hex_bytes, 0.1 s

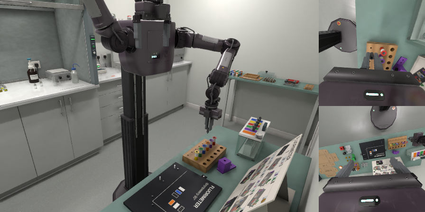R -21 53 678, 0 100 0, 74 0 68, 110. L 282 517 949, 0 100 0, 74 0 -67, 12. Base. Camera 639, 1 38 92, 100 -2 0

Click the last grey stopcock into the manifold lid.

8008008008008008000008438C27607FB7FD7E2F02800800800
